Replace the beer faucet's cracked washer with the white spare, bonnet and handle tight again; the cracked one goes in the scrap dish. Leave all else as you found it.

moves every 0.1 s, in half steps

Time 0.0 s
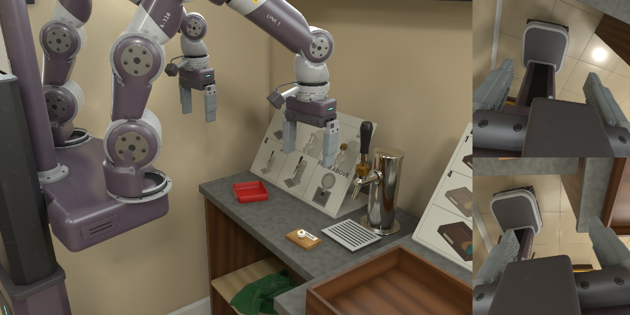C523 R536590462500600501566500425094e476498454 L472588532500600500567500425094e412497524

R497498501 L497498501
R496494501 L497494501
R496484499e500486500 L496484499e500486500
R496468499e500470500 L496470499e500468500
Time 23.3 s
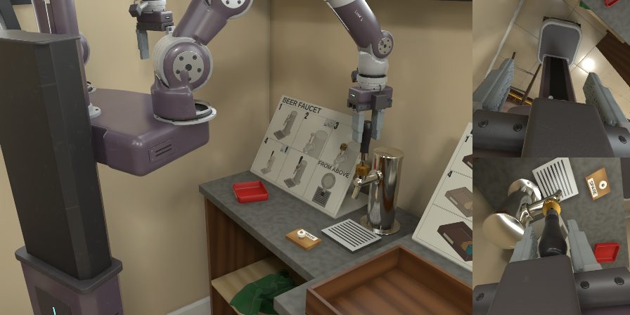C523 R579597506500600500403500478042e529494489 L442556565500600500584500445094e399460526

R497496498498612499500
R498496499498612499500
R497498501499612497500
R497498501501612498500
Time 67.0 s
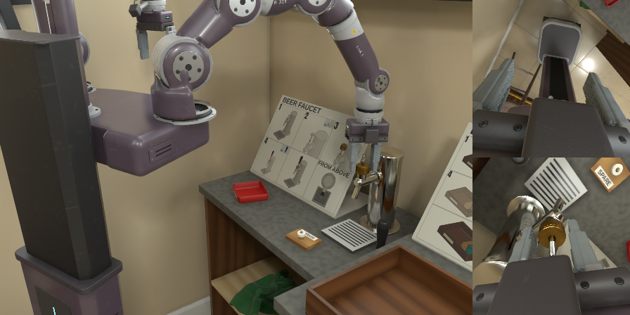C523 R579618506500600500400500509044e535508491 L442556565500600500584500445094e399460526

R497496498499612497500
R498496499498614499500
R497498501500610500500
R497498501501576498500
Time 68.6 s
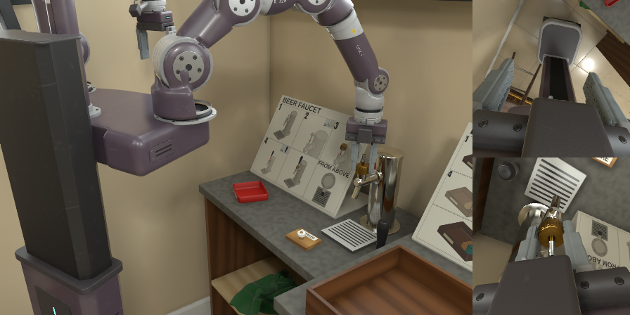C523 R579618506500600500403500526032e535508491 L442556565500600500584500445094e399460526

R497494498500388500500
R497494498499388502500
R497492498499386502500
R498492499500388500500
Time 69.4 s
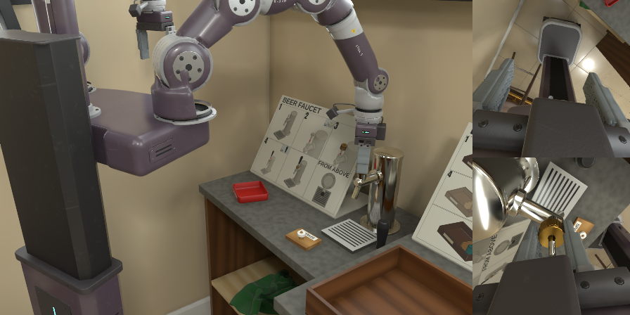C523 R579618506500600500479500402032e535508491 L442556565500600500584500445094e398460526

R498492499499388502500
R498492499499388502500
R498492499500386500500
R498492499500388500500
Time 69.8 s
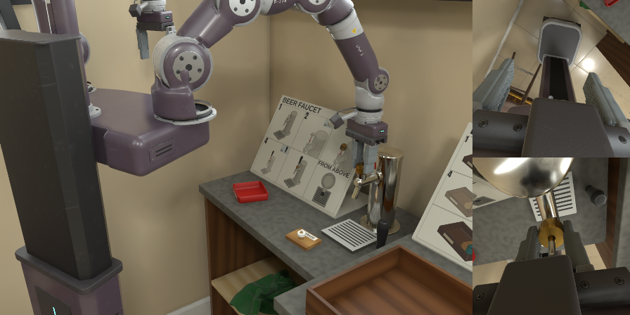C523 R579618506500600500557500418032e535508491 L442556565500600500584500445094e398460526

R498492499500388500500
R498492499500386500500
R498492499500388500500
R498492499502390501500
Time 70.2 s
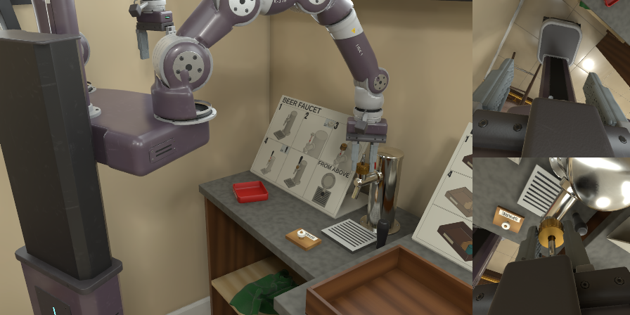C523 R579617506500600500599500484032e535508491 L442556565500600500584500445094e398460526

R498492499502388501500
R498492499500386500500
R498494499500388500500
R498494499499388502500
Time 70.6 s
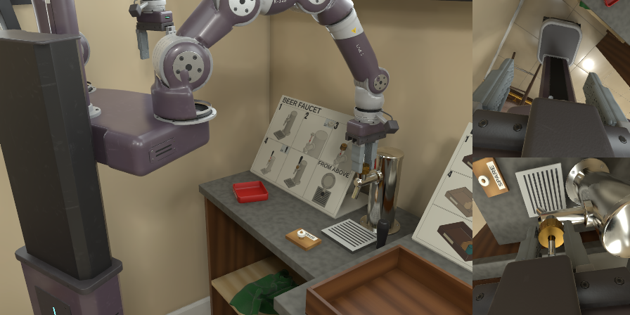C523 R579617506500600500579500561032e535508491 L442556565500600500584500445094e398460526

R498492499499386502500
R498494499500388500500
R498494499500388500500
R497494498500406500500
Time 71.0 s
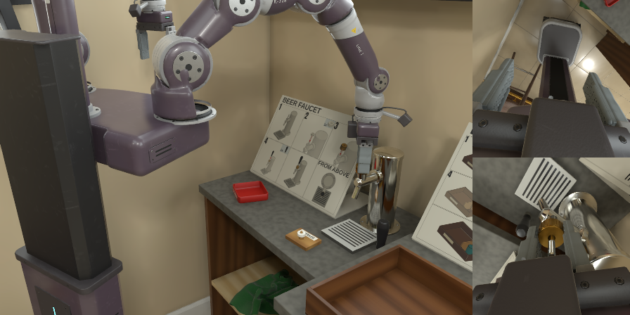C523 R579617506500600500511500599032e535508491 L442556565500600500584500445094e399460526

R497494498500446500500
hold
R497494498500498500500
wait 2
R497498498
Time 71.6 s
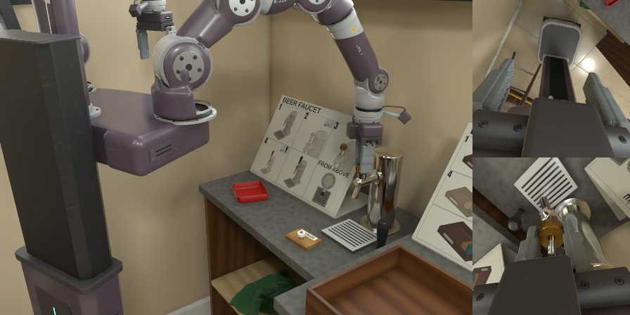C523 R579617506500600500496500600032e535508491 L442556565500600500584500445094e398460526

hold
hold
R497498498500500500500
R498498499
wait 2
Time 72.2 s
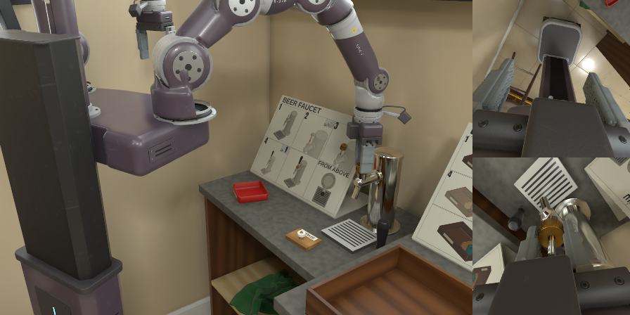C523 R579617506500600500496500600032e535508491 L441556565500600500584500445094e399460526

hold
R498498499500500500512
hold
hold
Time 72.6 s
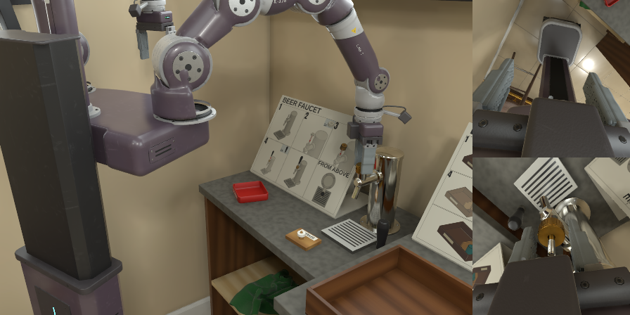C523 R580617506500600500496500600044e535508491 L442556565500600500584500445094e399460526

hold
R496498499500506500500
R496496499500542500500
R496494499500584500500
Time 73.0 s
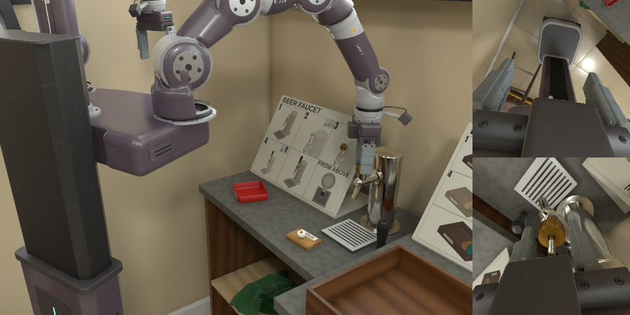C523 R579617506500600500516500599044e535508491 L442556565500600500584500445094e399460526

R496496499500606500500
R497498498500610500500
R497500498498612499500
R497500501498612499500
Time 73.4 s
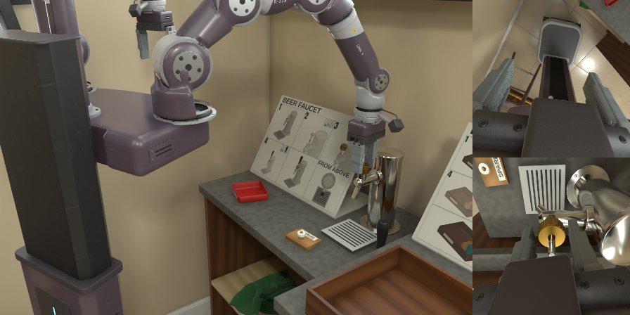C523 R579617505500600500582500557044e535508491 L442556565500600500584500445094e399460526

R497498501498612499500
R497498501501612498500
R498498499501612498500
R497498498500612500500
